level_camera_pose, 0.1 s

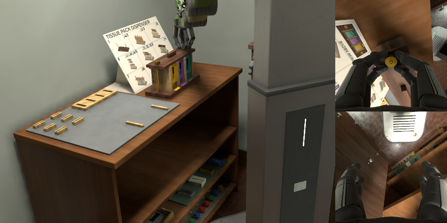R 377 546 1571, 0 100 0, -95 0 -32, 126, tips 18 -74 147, 18 74 147, -18 74 147, -18 -74 147. L 47 506 1879, 0 100 0, 60 0 -80, 14, tips 19 15 147, 18 -15 147, -18 -15 147, -18 15 147. Base. Camera 672, -3 41 91, 100 7 0
R594637643500600500405500468126t500500500i500500500m500500500r500500500 L512626720500600500560500420014t500500500i500500500m500500500r500500500 B500500500

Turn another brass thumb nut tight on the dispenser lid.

L512627720500600500561500421014t500500499r500500499
